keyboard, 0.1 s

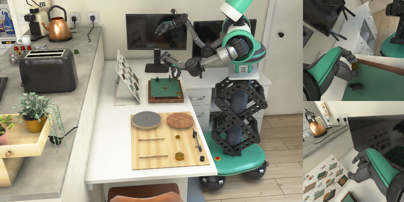R 37 653 2191, -68 64 -36, -47 -1 88, 20, tips 14 23 124, 15 71 126, 7 44 74, -10 40 66, -22 39 59. L 169 964 2070, 0 100 2, -71 1 -70, 23, tips 16 -28 124, 24 -65 125, 6 -68 126, -10 -43 56, -22 -42 51. Base. Camera 1034, -1 49 87, 100 2 0

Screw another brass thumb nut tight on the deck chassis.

L> z12 thumb 0 2 0 index -1 -3 0 ring 0 0 1 little -1 0 2
